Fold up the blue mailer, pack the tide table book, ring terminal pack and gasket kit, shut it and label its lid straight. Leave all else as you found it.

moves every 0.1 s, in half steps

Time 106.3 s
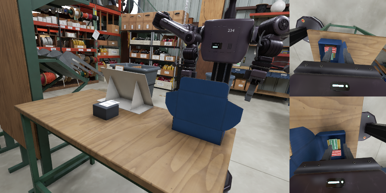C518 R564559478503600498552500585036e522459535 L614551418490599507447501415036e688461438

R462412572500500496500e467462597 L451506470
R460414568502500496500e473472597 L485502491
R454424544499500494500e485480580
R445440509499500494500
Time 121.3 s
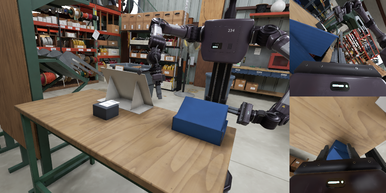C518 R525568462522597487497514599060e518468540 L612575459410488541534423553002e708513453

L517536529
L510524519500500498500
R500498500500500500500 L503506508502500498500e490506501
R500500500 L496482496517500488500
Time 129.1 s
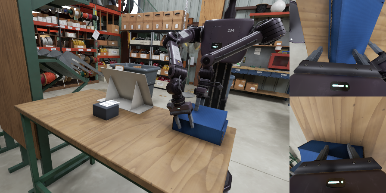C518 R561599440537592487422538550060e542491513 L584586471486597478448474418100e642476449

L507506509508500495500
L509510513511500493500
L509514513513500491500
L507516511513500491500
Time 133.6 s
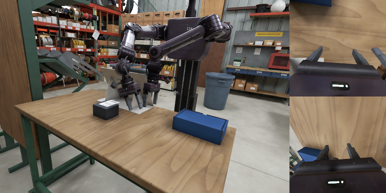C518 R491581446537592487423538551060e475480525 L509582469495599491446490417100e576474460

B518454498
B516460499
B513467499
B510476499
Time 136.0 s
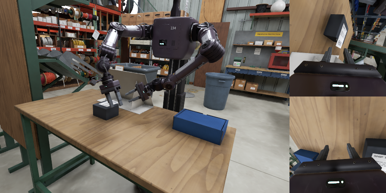C518 R468580451536592486423538551060e451480530 L477582497412547503453412501038e584502458

hold
hold
hold
hold
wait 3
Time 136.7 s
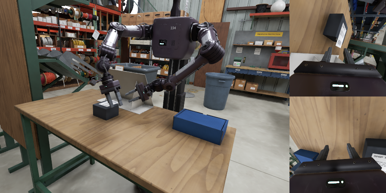C518 R468580451536592486423538551060e452480530 L476582497411546503454411502038e585503458

L475514508519496526500e509566531
L451530511537492549500e500618568
L453536510532494545500
L455522508521496532500
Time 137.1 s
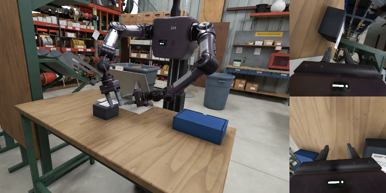C518 R468580451536592486423538551060e452479530 L468587498402521506478404483038e583520469

L458514506512496517500
L462508504505498506462
L476502502
hold
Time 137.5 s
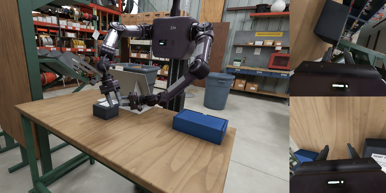C518 R468580451536592486423538551060e452480530 L460589499401513506486404478038e578527476

hold
hold
hold
hold
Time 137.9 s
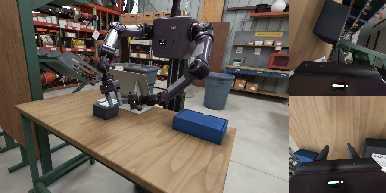C518 R468580451536592486423538551060e452480530 L460589499401513506486403478000e578527476

hold
L513498509
L521494514
L532484515
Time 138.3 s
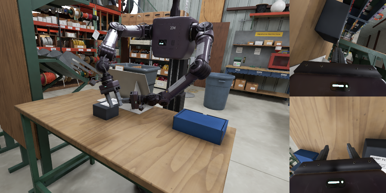C518 R468580451536592486423538551060e452480530 L463589501401513506486404478000e579526476

L531472509
L530454499502500500500
L531436487504500498500e530454453
L538428478e537444448
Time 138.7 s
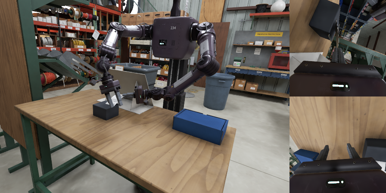C518 R468580451536592486423538551060e452480530 L470577499401514506485404476000e586520468

L550434471502500500500e550444455
L569452459502500500500
L586472450e587460480
L593496443e594474495
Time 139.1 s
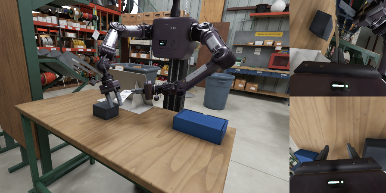C518 R468580451536592486423538551060e451480530 L486569490401515506484404475000e601509461

L587512446e589486510
L553512467e555496511
L517506490
hold
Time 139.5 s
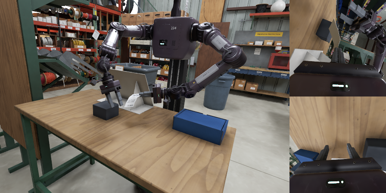C518 R468580451536592487423538551060e452480530 L496571483401515506484404475000e614507462

hold
L498498502
hold
B499503502
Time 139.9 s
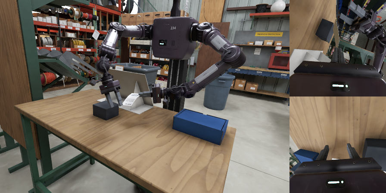C518 R468580451536592486423538551060e452480530 L495571483401515506484404475000e614507462

B498511505
B496522510
B494533516
B492543520
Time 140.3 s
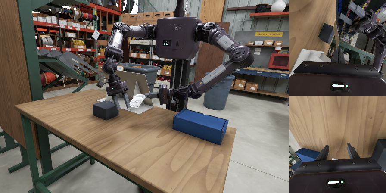C518 R482580444537592488421538548060e461480524 L508571477401515502485404475000e626507461

B491550523
B489554526
B489555527
B489554526
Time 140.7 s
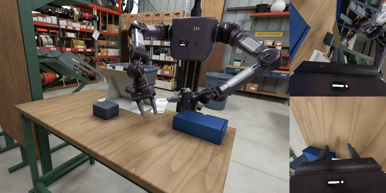C518 R517580430538592491417538542060e487480508 L540571465401515494487404474000e656507458

B490551524
B491544521
B493536517
B495526513
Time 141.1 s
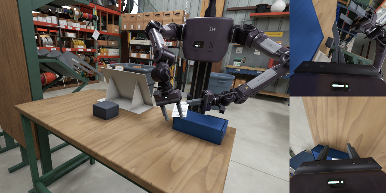C518 R543580421538592493415537537060e510480497 L564571457402514489489404473000e682507458

B498516507
hold
hold
hold
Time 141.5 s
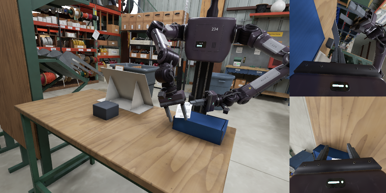C518 R545580420538592493415538537060e515480495 L566571456402515488489404473000e687507457

hold
hold
hold
hold
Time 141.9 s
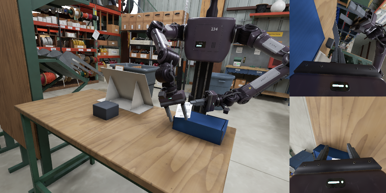C518 R546580420538592493415538536060e515480494 L567571456402515488489404473000e687507458

hold
hold
hold
R504494546503506510460 L543490506502512498500
